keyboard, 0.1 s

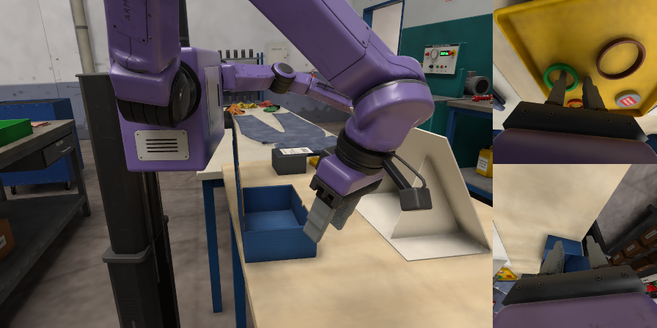R 111 239 422, -24 93 29, -78 0 -62, 44. L 385 393 1206, -22 98 1, -4 0 -100, 32. Base. Camera 413, -1 31 95, 100 4 0

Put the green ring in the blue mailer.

L> x2
